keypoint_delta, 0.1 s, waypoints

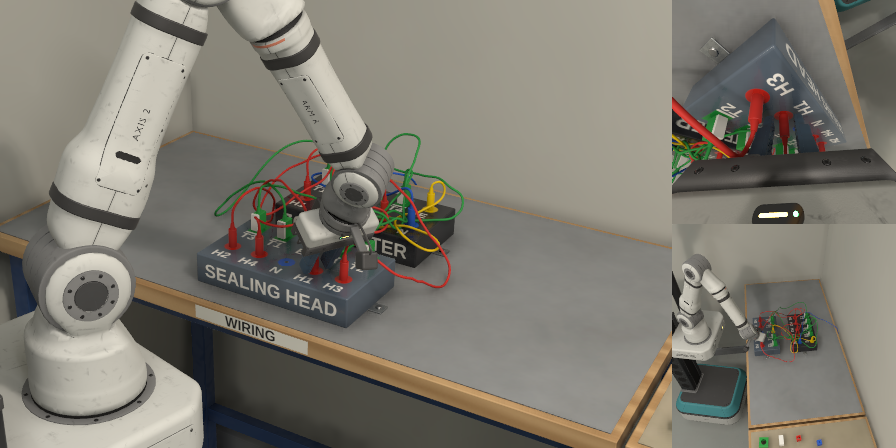R -14 737 1401, -27 84 47, -87 0 -50, 26. Base. Camera 805, 1 43 90, 100 -2 0

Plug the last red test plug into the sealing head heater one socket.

R505488494503501501495500497 B500500500
